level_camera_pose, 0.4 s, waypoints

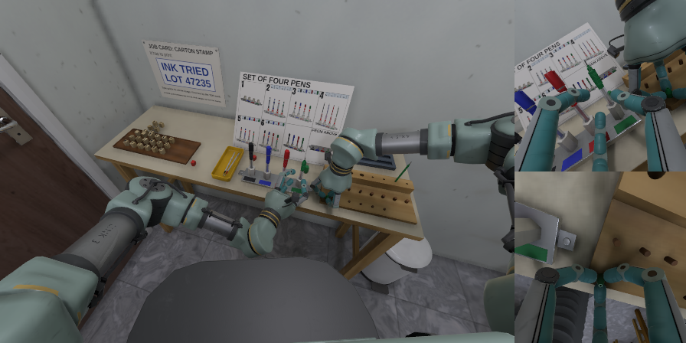R 237 581 391, 0 100 0, 89 0 -45, 13, tips 0 -14 132, 13 7 132, -13 7 132. L 122 511 416, 53 -1 85, 85 0 -53, 37, tips 0 26 147, 23 -13 147, -23 -13 147. Base. Camera 595, 0 75 66, 100 0 0
R559645348500600500589500455013t500500500i500500500m500500500 L530628354553499585585500447037t500500500i500500500m500500500 B500500500

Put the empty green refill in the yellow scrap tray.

R559636348500600500589500455014 L530628354553500585585499447038t500501500i501500500
